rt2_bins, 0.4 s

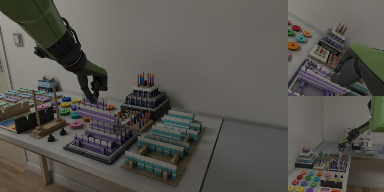R 333 -349 174, 12 2 -99, 98 -17 11, 0, tips 15 39 124, 16 52 126, 7 44 66, -10 41 59. Base. Camera -161 -729 367, 88 37 -29, 39 -92 0

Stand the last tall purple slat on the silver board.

0 128 128 119 128 128 128 255 128 128 128 128 128 128 128 128 128 128 128 128 128 128 128
